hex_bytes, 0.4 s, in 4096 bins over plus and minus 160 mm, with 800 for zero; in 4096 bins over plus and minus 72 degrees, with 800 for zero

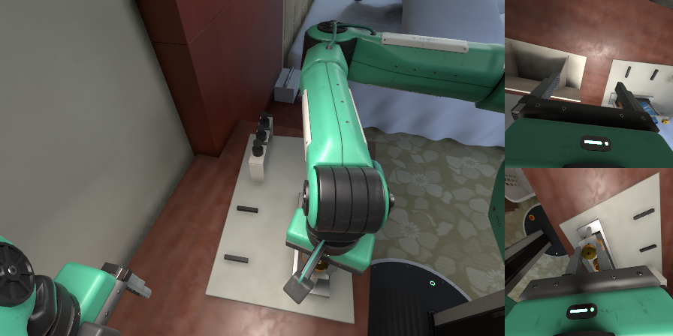R 83 450 146, 1 100 0, -90 1 44, 27. L -191 353 25, 0 100 0, 26 0 97, 110. Camera 1414, -6 78 63, 100 7 0

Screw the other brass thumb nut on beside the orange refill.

7FD7FF824800800800FDC800800800800800800000
